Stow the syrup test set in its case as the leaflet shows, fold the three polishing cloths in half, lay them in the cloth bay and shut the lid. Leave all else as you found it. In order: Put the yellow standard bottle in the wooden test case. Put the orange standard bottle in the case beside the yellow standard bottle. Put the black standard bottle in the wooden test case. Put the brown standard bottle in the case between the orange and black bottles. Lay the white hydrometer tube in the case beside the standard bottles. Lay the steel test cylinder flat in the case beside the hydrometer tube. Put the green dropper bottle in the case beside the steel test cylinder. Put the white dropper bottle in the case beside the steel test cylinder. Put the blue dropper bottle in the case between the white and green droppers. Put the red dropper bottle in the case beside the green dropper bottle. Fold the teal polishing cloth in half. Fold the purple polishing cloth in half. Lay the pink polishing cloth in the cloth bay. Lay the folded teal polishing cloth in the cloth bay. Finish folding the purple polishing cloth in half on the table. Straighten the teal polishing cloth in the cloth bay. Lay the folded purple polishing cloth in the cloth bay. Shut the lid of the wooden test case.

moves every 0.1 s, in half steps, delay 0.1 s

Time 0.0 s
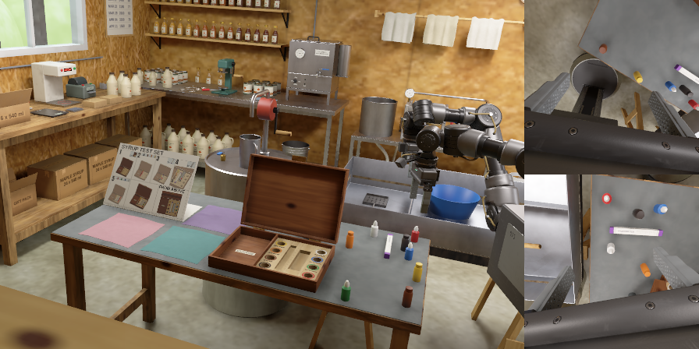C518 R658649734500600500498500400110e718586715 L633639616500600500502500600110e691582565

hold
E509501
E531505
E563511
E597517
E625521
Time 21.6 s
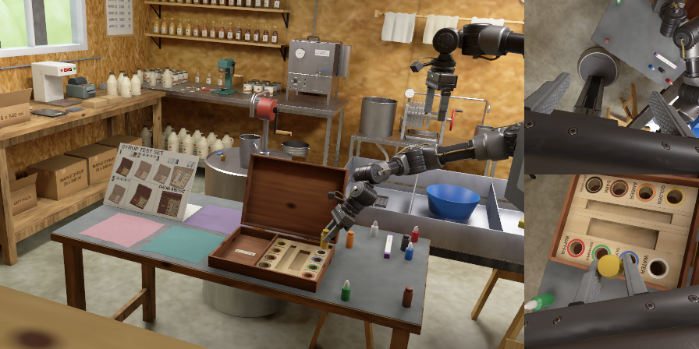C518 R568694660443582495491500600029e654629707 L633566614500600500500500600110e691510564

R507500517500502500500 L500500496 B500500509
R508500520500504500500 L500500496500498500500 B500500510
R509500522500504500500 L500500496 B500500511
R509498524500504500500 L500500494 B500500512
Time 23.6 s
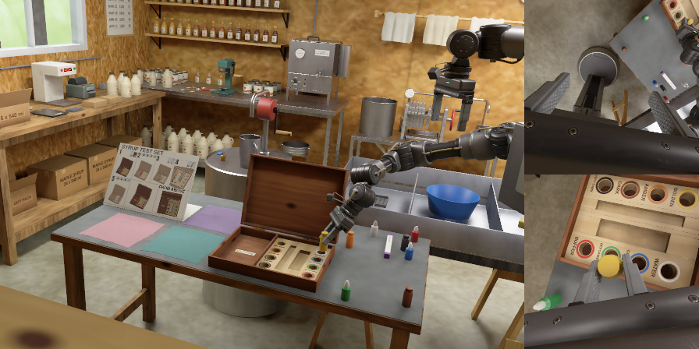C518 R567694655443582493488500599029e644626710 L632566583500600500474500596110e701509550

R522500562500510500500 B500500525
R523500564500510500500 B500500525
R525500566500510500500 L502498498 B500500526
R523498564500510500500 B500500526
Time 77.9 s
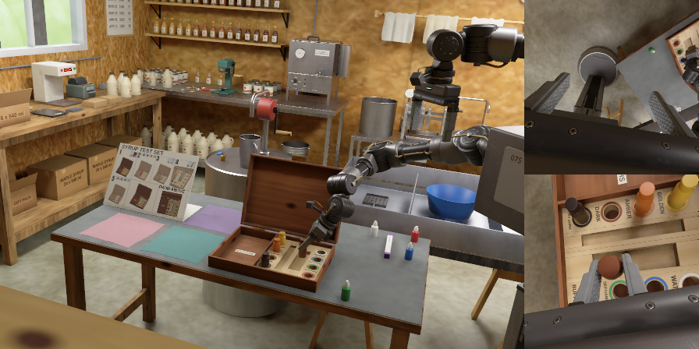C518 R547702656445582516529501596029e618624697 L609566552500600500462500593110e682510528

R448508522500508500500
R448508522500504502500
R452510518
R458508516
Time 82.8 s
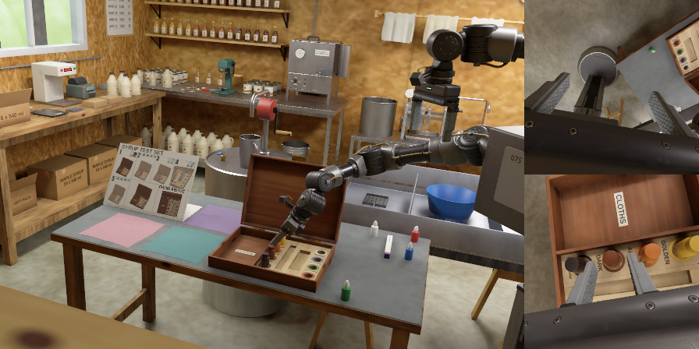C518 R526701665447583517530500595042e612624690 L609566552501600500462500593110e682510528

R588488493498474490500
R594492491498472490500
R596494493498470490500
R596496495500468490500
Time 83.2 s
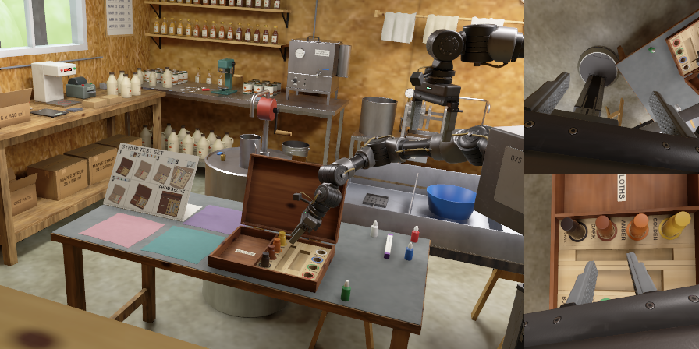C518 R542698664449586507513500599042e620618701 L609566552501600500462500593110e682510528

R594496499500468490500
R592498503500466490500
R590498509502466490500
R588498511502466490500
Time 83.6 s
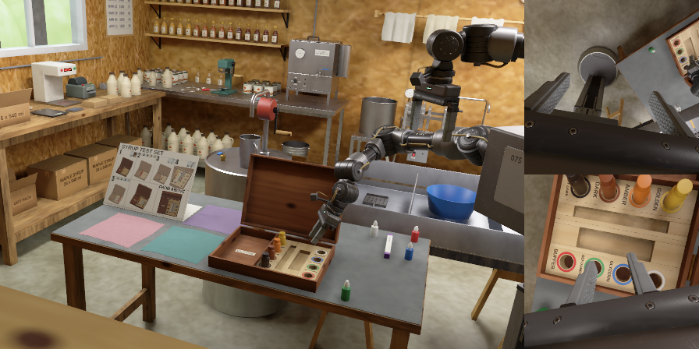C518 R561697664454589497491499600042e628609711 L609566552501600500462500593110e682510528

R588498511502464490500
R588500513502464490500
R588500513502466490500
R590500513502466490500
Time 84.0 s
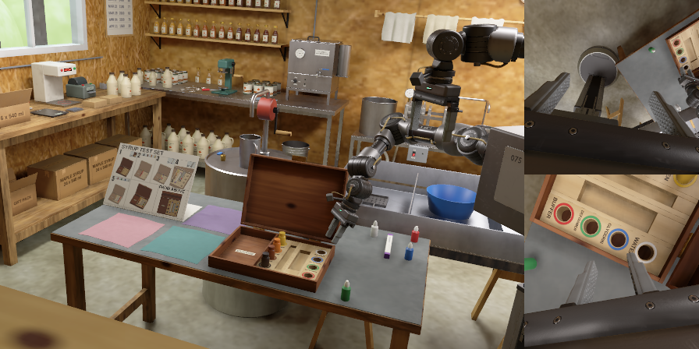C518 R576697666461591490471498596042e636599717 L609566552500600500462500593110e682510528

R586498513502466492500
R586498519504464492500
R586498525504464492500
R582500533504466494500
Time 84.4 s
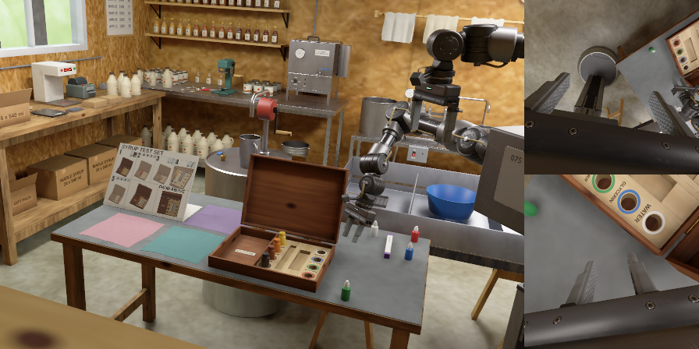C518 R596697669471594483446499584042e641588720 L609566552500600500462500593110e682510528

R580502541504468494500e526454506
R576502553504470494500e526456504
R574502561504470496500e524454502
R572502567504470496500e522460500
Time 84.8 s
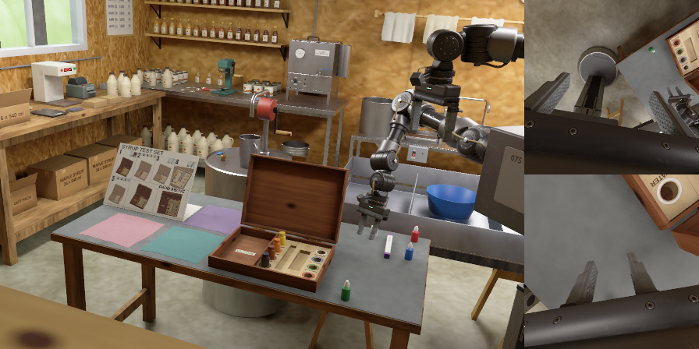C518 R612697677479596480428499570042e646579721 L609566552500600500462500593110e682510528

R572502567504470496500e516462498
R570502566504470496500e514468498
R572502567504470496500
R568502566504472498500
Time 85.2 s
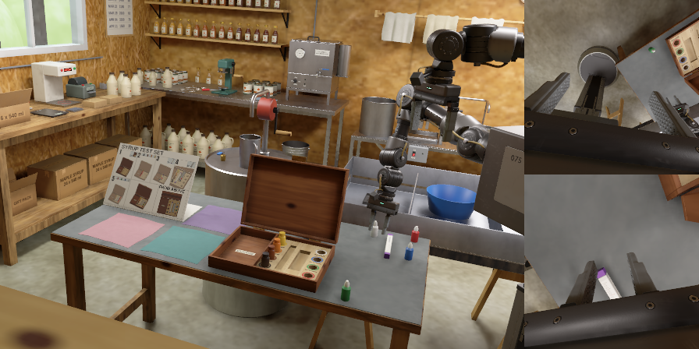C518 R626698690486597479416499554042e650571721 L609566552500600500462500593110e682510528

R566502562504472498500
R558502556504476498500
R546502544504480498500
R532502530502488498500
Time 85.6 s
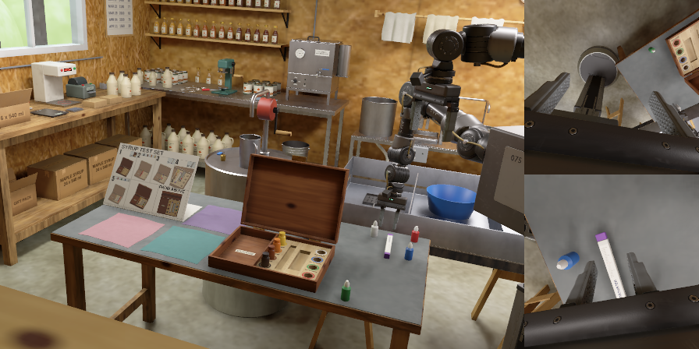C518 R639698702491597479407499537042e651567720 L609566552500600500462500593110e682510528

R520500518502492498500
R510500508
R504500502
hold
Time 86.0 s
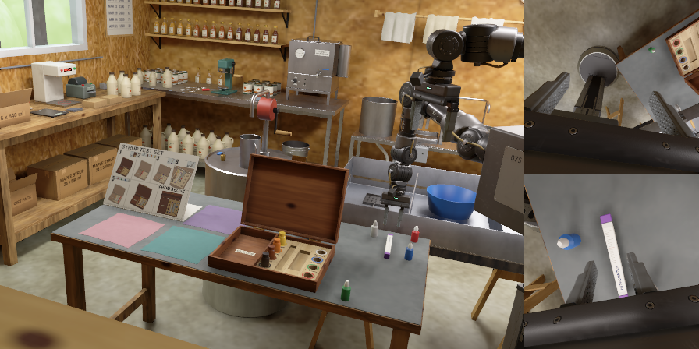C518 R643698707494598480405500530042e651567720 L609566552500600500462500593110e682510528

hold
hold
R500504500502500500500
R502510504504500498497
R504520506506500498500
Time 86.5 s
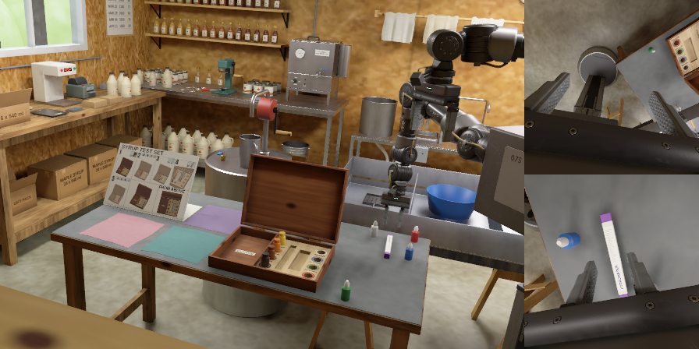C518 R643699707494598481405500530042e651567720 L609566552500600500462500593110e682510528

R504528512510500496500
R506538516516500496500
R506544518518500494497
R508546518518500494500
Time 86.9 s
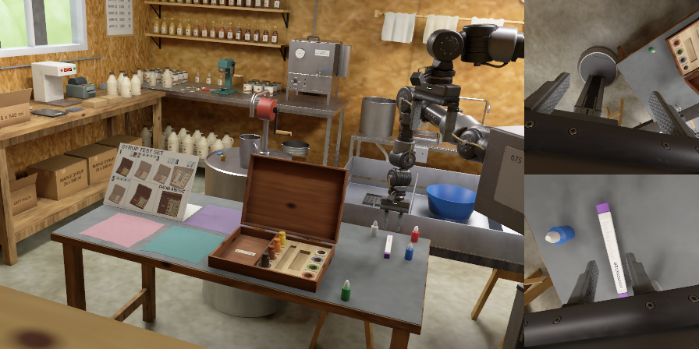C518 R644705710496599489405500530036e649572721 L609566552500600500462500593110e682510528

R504546516516500496500
R504542512512500496500
R504538508508500496500
R502532504506500498500
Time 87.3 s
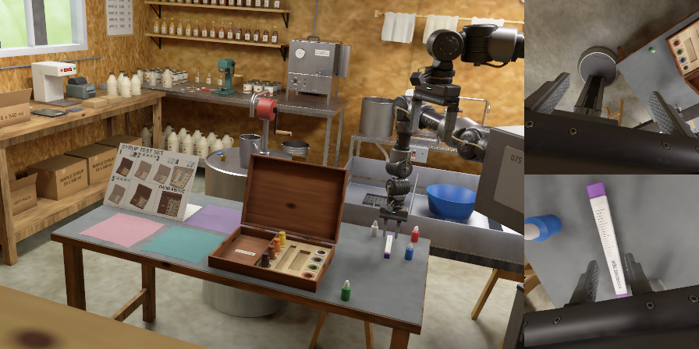C518 R645714713500600498405500530037e647581721 L609566552500600500462500593110e682510528

R502530502
R500528500
R500526500
R502522500
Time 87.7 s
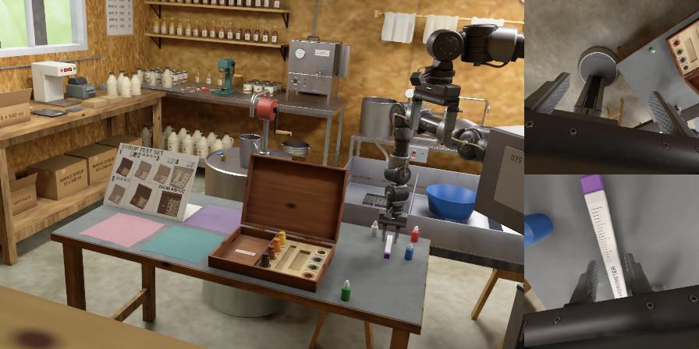C518 R645720713500600500405500530037e645587721 L609566552500600500462500593110e682510528

R502516500
R500512500
R500508498
hold
